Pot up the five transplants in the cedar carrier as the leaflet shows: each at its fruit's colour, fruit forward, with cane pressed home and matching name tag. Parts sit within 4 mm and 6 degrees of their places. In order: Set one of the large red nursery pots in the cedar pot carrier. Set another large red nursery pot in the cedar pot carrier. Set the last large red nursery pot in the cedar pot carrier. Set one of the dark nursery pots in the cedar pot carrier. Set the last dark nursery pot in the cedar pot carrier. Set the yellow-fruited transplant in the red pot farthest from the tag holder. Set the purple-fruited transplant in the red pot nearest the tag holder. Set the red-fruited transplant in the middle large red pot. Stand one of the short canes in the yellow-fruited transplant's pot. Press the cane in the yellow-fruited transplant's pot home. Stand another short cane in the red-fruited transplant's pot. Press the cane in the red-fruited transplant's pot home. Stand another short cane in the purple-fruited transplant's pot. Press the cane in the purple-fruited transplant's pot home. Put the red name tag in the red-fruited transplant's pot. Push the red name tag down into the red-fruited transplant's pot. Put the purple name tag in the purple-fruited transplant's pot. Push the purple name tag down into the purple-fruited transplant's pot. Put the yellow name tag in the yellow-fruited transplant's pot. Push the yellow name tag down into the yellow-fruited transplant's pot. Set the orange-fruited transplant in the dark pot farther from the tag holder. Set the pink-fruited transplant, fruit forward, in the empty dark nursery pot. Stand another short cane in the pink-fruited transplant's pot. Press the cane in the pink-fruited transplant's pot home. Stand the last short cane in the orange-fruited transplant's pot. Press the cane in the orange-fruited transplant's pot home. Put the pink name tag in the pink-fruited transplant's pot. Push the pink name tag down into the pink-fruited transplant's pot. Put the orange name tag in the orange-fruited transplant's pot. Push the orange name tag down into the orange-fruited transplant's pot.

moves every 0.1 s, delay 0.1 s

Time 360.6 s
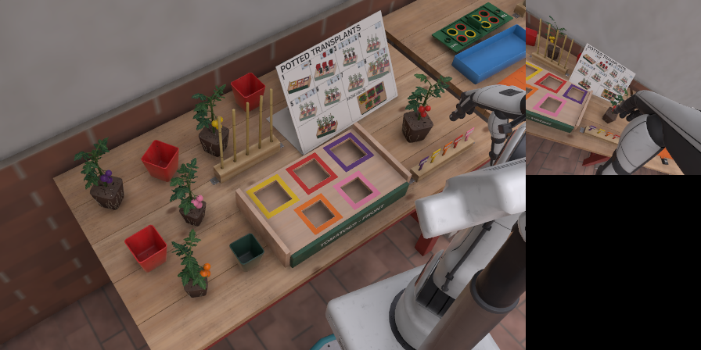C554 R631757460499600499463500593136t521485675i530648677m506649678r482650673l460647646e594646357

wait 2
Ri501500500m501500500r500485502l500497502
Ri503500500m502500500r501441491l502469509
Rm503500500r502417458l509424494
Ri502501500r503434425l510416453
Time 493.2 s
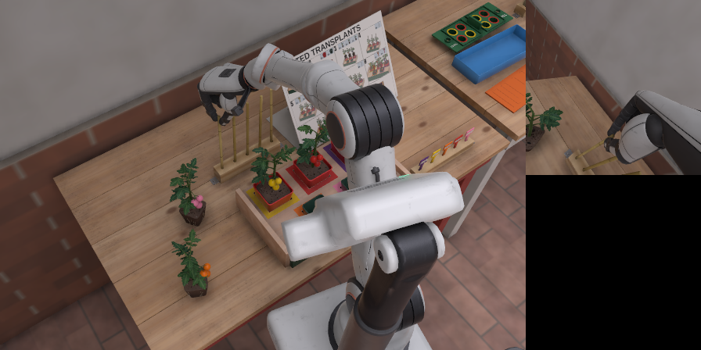C554 R471770486494600504417493555000t521554676i523578677m509562597r486557587l471557578e540658387

R501487499m500500496r499501496l500501497
R501476499m500500496r499501496l500501497
R502467497m500500496l500501497
R505464495500501500500m500501496r500502498l500501498
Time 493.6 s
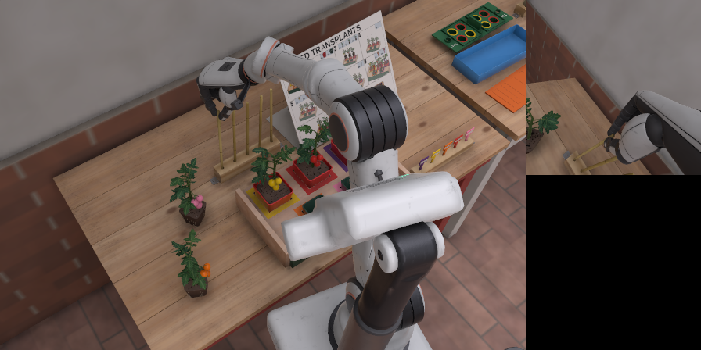C554 R471763486494600504417493555000t521554676i523578677m509562592r486558582l469558574e540657384

R509458490500502500500
R512454485499502500500
R513451483499503500500m500501499r499502499
R514452484499503499500
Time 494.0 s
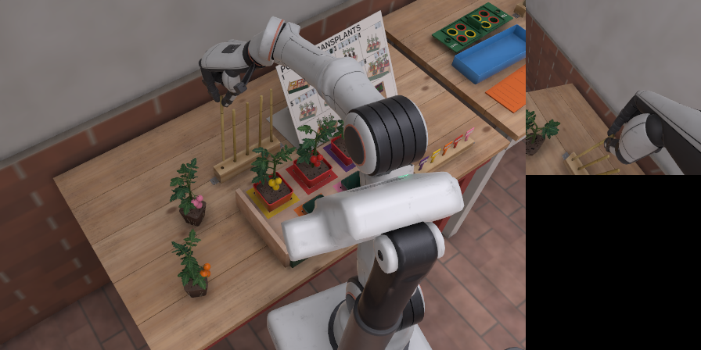C554 R474747482494600505418492557000t521554676i523578677m509564589r486559580l469559573e545652374

R514452484499503499500
R514452483499503499500
R513452483499503499500
R513452483499503500500
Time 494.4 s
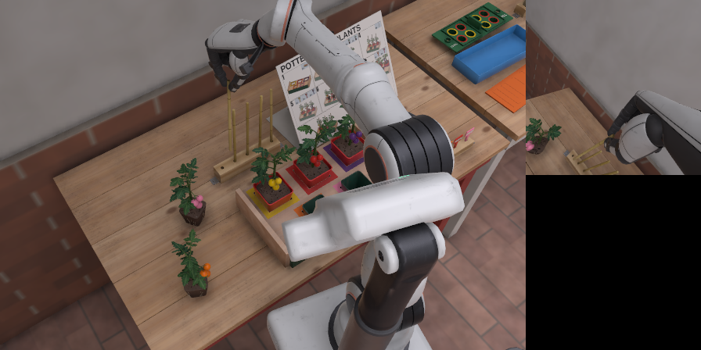C554 R480724475494600505422492562000t521554676i523578677m509564589r485561580l469559572e550648362

R514452483499503500500
R514453484499503499500
R515452483499503499500
R517455481499503499500
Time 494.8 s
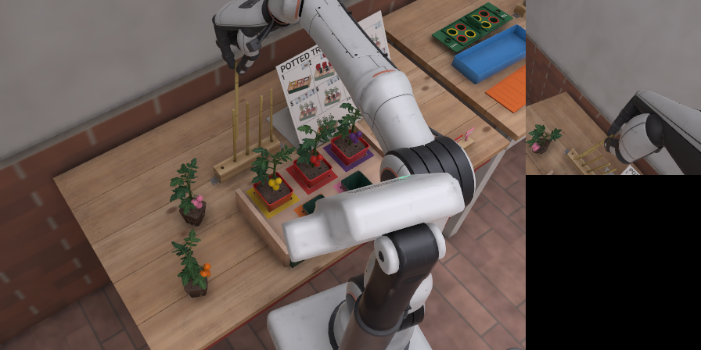C554 R485706469494600505425492566000t521554676i523578677m509564589r485561580l469559572e554646351

R525465476499503499500
R532479474499503499500
R535498483499503500500
R533513496499503500500
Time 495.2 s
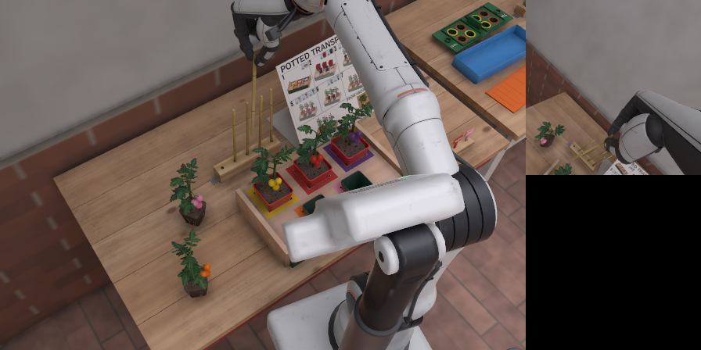C554 R497691458494600506429492570000t521554676i523578677m509564589r485561580l469559572e558646339

R523519507499503499500
R512516512
R504509509
hold
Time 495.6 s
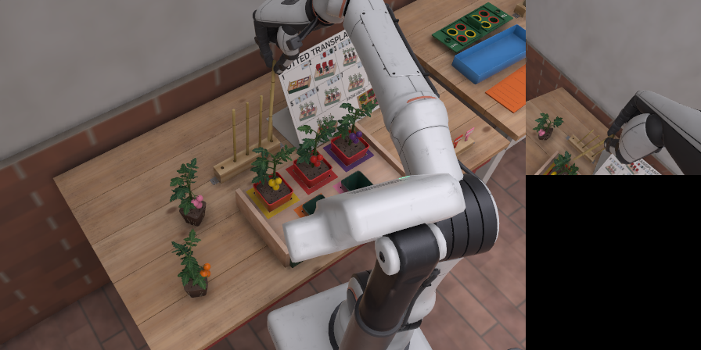C554 R506698461495600505431493572000t521554676i523578677m509564589r485561580l469559572e558646337

hold
R501500499
hold
hold
